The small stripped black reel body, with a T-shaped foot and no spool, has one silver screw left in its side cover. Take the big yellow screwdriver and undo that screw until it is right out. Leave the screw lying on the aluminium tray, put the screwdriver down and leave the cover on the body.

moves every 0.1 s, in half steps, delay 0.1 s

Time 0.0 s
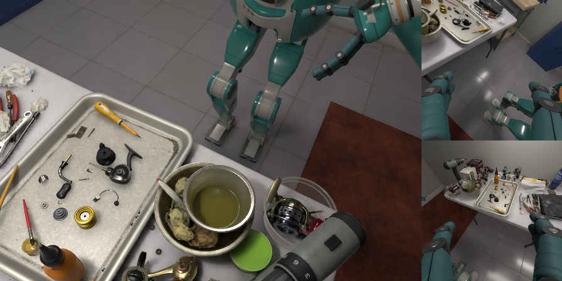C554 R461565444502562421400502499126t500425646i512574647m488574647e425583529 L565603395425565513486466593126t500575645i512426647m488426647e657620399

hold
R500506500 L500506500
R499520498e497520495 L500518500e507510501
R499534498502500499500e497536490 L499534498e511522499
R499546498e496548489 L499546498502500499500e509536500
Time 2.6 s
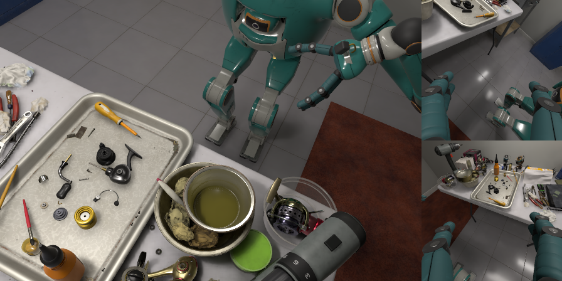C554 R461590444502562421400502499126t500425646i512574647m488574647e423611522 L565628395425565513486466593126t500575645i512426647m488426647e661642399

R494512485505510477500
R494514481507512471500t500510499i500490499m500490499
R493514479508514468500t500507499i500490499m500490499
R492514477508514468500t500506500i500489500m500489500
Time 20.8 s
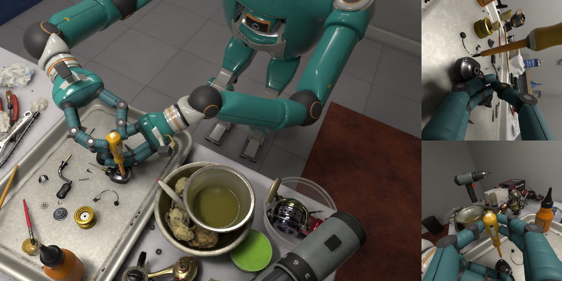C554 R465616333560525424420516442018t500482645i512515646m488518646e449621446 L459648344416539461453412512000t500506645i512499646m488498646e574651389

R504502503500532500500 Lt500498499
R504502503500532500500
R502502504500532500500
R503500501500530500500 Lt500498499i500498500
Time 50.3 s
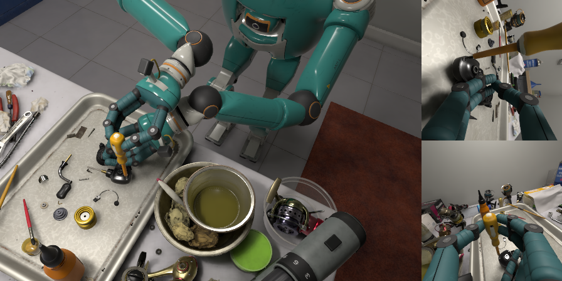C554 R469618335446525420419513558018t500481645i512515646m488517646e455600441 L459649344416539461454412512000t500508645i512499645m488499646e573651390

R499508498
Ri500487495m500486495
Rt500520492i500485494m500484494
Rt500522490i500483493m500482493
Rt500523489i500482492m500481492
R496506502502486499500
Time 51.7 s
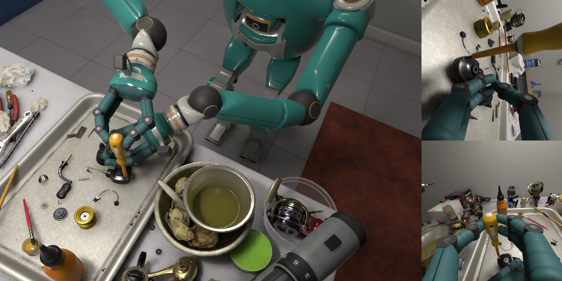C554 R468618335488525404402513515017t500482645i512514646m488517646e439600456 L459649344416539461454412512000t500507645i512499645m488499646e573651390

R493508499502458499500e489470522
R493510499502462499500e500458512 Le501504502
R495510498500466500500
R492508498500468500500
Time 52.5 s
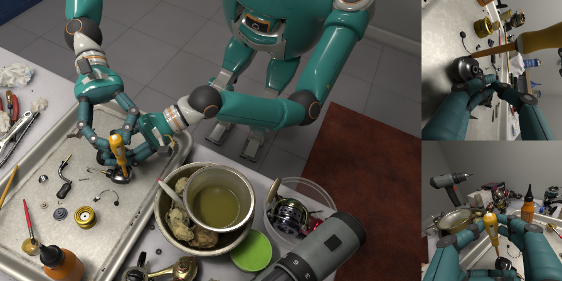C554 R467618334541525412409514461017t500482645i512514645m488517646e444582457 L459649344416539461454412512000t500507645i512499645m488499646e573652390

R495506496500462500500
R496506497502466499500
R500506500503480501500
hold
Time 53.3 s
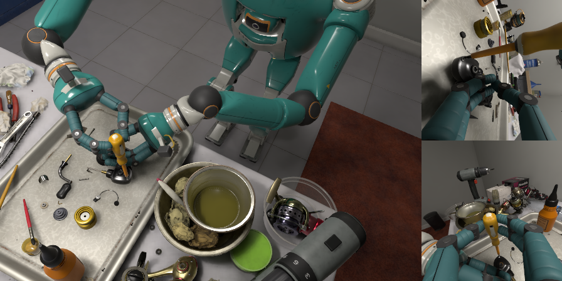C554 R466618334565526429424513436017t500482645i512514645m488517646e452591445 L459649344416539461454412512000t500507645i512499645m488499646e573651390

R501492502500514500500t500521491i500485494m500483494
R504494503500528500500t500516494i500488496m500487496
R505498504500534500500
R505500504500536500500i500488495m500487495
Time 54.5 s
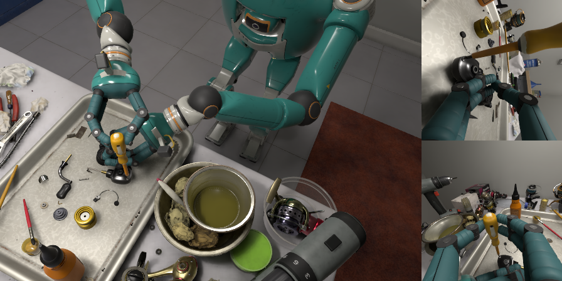C554 R468618335511526404401513493018t500481645i512515646m488517646e436597461 L459649344416539461454412512000t500507645i512499645m488499646e573651390

R506498499499538498500t500519492i500486494m500485494e520512471
R504502500500538500500t500521491i500484493m500483493
R506498499498538501500t500519492i500486494m500485494e532496462
R506502499500538500500t500521491i500484493m500483493
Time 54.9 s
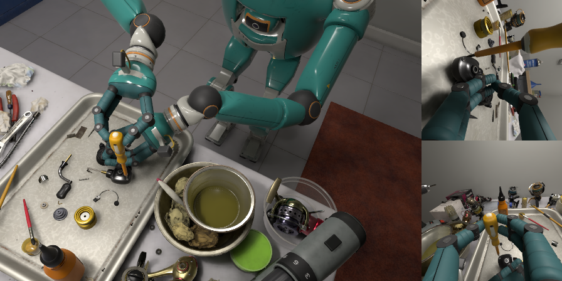C554 R468617335483526405403514521017t500482645i512515646m488517646e440601455 L459649344416539461454412512000t500507645i512499645m488498646e573651390

R507500496500538500500t500519492i500486494m500485494
R508500498500536500500t500517493i500487495m500486495
R506502499501532502500
R504504498501524502500t500516494i500488495m500487495
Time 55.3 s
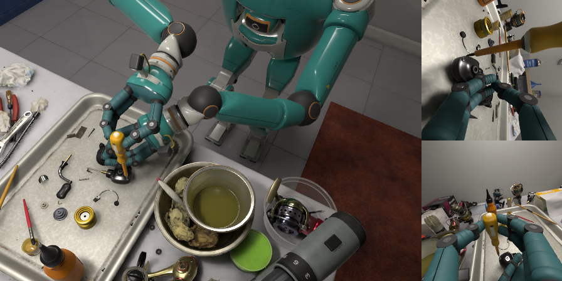C554 R469617335458525413413514547017t500482645i512515646m488517646e449601446 L459649344416539461454412512000t500507645i512499645m488499646e573652390

R502506499500516500500
R500508500
R499508498
R499508498
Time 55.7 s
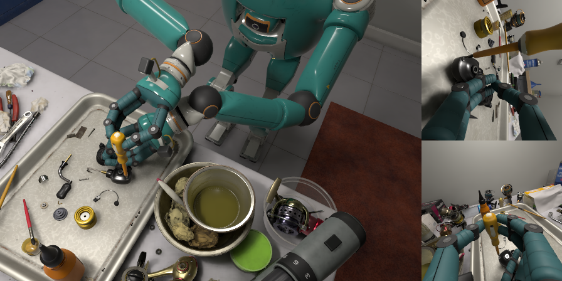C554 R470618335447525419419514557018t500481645i512515646m488517646e454602441 L459649344416539461454412512000t500507645i512499645m488499646e573652390

R500508500
hold
Rt500519492i500486494m500485494
Rt500521490i500484493m500483493
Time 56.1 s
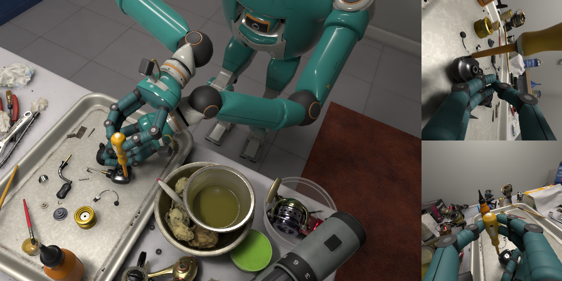C554 R469618335447525419419514557017t500482645i512515646m488517646e454602441 L459649344416539461454412512000t500507645i512499645m488499646e573652390

R499506498t500524489i500482492m500481492
R499504498
R499498498
R499494498
R500496500t500521490i500484493m500483493
R498500501t500516494i500488495m500487495
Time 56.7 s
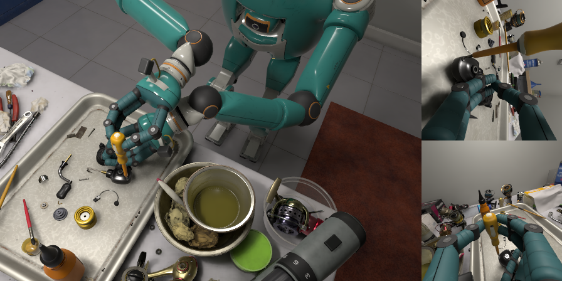C554 R469618335447525419419514557017t500482645i512515646m488517646e454602441 L459649344416539461454412512000t500507645i512499645m488499646e573652390

R498506501
R500508500
R502506499
R500508500
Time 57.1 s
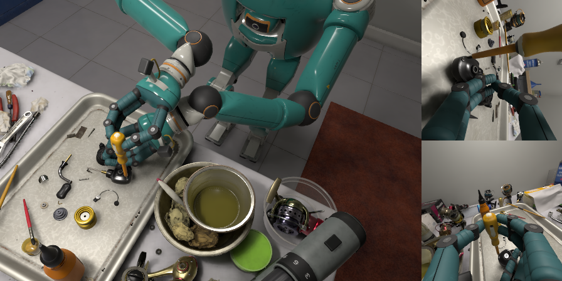C554 R469618335447525419419514557018t500481645i512515646m488517646e454602441 L459649344416539461454412512000t500507645i512499645m488499646e573652390

Rt500519492i500486494m500485494
R499506498t500521490i500484493m500483493
Rt500524489i500482492m500481492
hold
R499504498
R499498498e501486502
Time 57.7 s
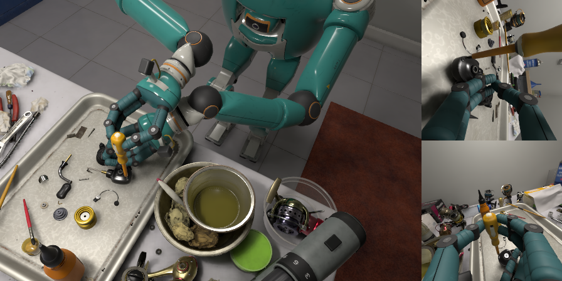C554 R469618335447525419419514557017t500482645i512514646m488517646e454602441 L459649344416539461454412512000t500507645i512499645m488499646e573652390

R500494500e504488498
Rt500521490i500484493m500483493
R500502500t500516494i500488496m500487495
R500506500
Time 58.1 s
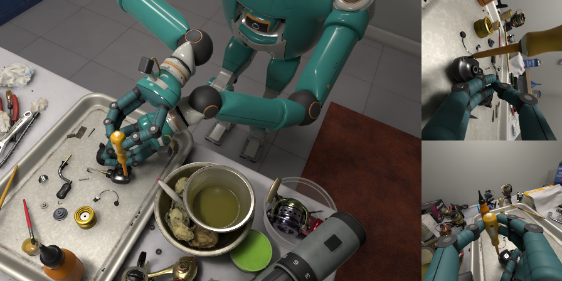C554 R469618336447525419419514558017t500482645i512515646m488517646e454601441 L459649344416539461454412512000t500507645i512499645m488499646e573651390

R500508500
R500506500
R500508500
Rt500519492i500486494m500485494
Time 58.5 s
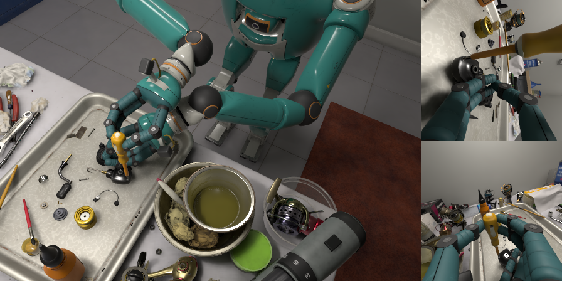C554 R470618336447525419419514557018t500481645i512515646m488517646e454601441 L459649344416539461454412512000t500507645i512499645m488499646e573651390

Rt500521490i500484493m500483493
Rt500524489i500482492m500481492
hold
R497504499t500523489
R499498498
R499494498 Lt500499499
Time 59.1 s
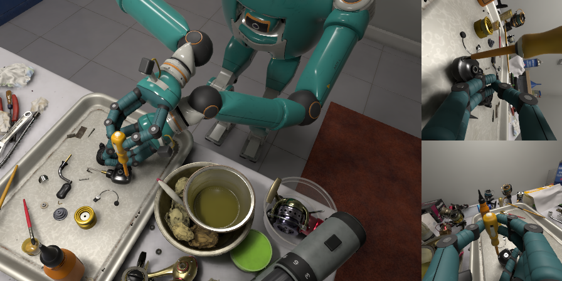C554 R469618336447525419419514557017t500482645i512515646m488517646e454601441 L459649344416539461454412512000t500507645i512499645m488499646e573651390

R497496499t500521491i500484493m500483493
R497500499t500516494i500488495m500487495
R499506498 Lt500498499
R499508498
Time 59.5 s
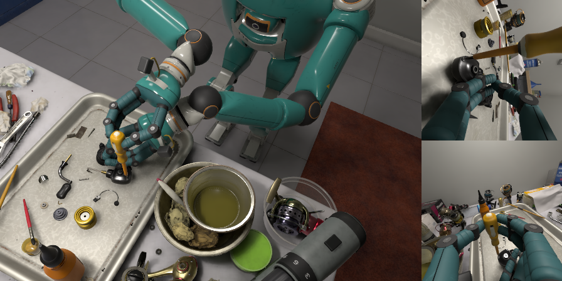C554 R469618336447525419419514557017t500481645i512515646m488517646e454601441 L459649344416539461454412512000t500508645i512499645m488499646e573651390

R500506500
R500508500
Rt500519492i500486494m500485494
Rt500521490i500484493m500483493
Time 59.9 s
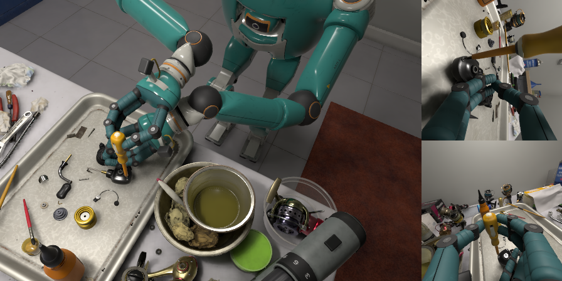C554 R469618336447525419419514557017t500482645i512515646m488517646e454601441 L459649344416539461454412512000t500508645i512499645m488499646e573651390

Rt500524489i500482492m500482492
hold
R497506499502492499500
R494506501502478499500t500523489
R489506501502466499500
R489506501502460499500
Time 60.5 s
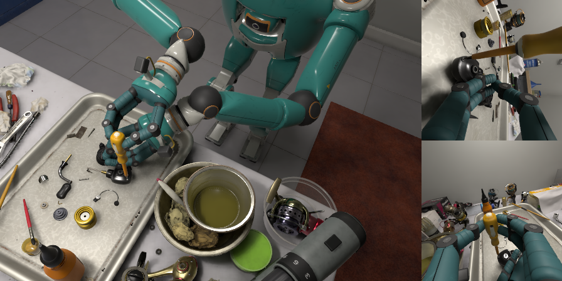C554 R469618336456525414414514548017t500482645i512514646m488516646e451601444 L459649344416539461454412512000t500508645i512499645m488499646e573651390

R490506499500460500500
R492508498500460500500
R492508498502460499500
R493508499502460499500e473484538
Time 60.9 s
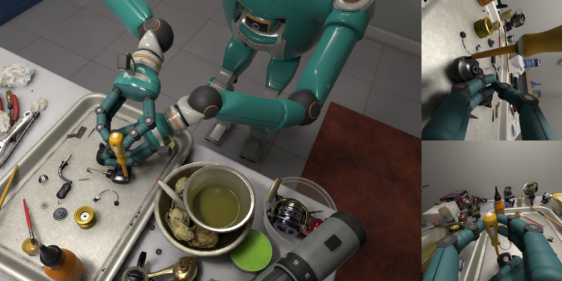C554 R468618335483525405403513521017t500482645i512514646m488516646e441602454 L459649344416539461454412512000t500508645i512499645m488499646e573651390

R492508498502460499500e478480535
R492508498502460499500e487474526
R492508498502462499500e495464516
R495510498502466499500
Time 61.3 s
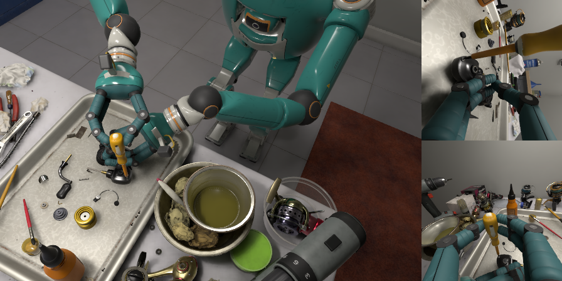C554 R467618335511525404401514492017t500482645i512514645m488516646e436597461 L459649344416539461454412512000t500508645i512499645m488499646e573651390

R494508497500470500500
R493508495500468500500
R491506496500464500500e543444470
R492506498502462499500e534484466
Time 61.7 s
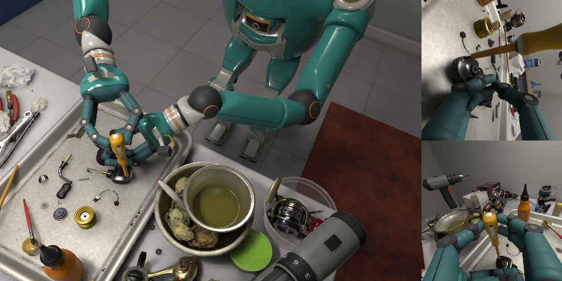C554 R467618335534524409406513468017t500482645i512514645m488516645e441585460 L459649344416539461454412512000t500508645i512499645m488499646e573651390

R494506497503460501500
R495506496503460501500
R497506495503462501500
R498506496500472500500
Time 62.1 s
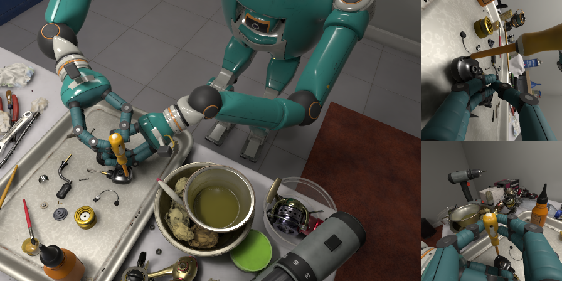C554 R466618334559525423419514443017t500482645i512514645m488516645e448585451 L459649344416539461454412512000t500508645i512499645m488499646e573652390

R500506500500486500500
Lt500497499
hold
hold
R500502500
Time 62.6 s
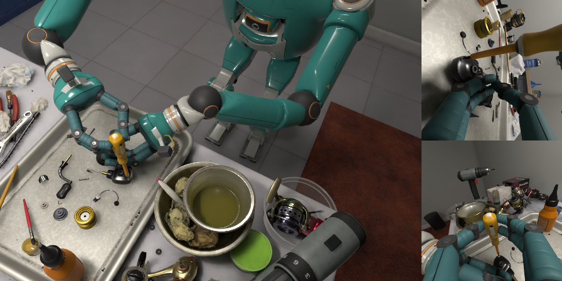C554 R466618334565525429425513436017t500482645i512514645m488516645e452591446 L459649344416539461454412512000t500507645i512499645m488499646e573652390

R500496500
R502492499500510500500
R504492500500524500500t500518493i500487495m500487496
R505494504500532500500
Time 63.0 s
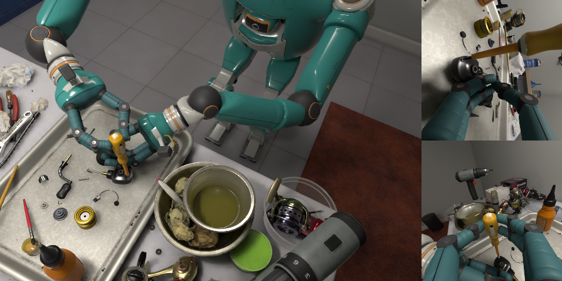C554 R467617334561525425421513440017t500482645i512514645m488516645e451589447 L459649344416539461454412512000t500507645i512499645m488499646e573652390

R503498505500536500500t500516494i500488496m500488496
R504500503500538500500i500488495m500487495
R505502502500538500500 Lt500498499
R505504502501536502500
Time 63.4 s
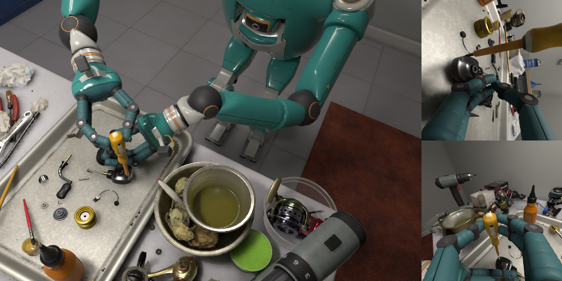C554 R467617335539525411408514464018t500481645i512515646m488517646e444581457 L459649344416539461454412512000t500507645i512499645m488499646e573652390

R504504503503534501500
R504502503502534499500e470572512 Le499502503
R501500502500536500500
R503496501498536501500t500517493
